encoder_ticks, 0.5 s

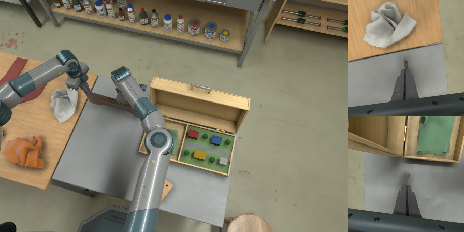R joints 87 3 -91 52 -91 87 -37, 752 9 143, 0 1 -100, -100 7 0, 2. L joints 89 28 -94 62 -89 86 -60, 768 253 148, 0 0 -100, 100 -6 0, 2. Torso joints 726. Base. Camera 268 -339 1265, 39 10 -92, 25 -97 0
3042,2079,1014,2635,1008,3036,1624,2,3063,2368,984,2753,1036,3023,1367,2,726,0,0,2048

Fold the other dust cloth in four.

3045,2161,1009,2884,1002,3040,1755,2,3065,2473,982,2995,1023,3020,1537,1,725,0,0,2048
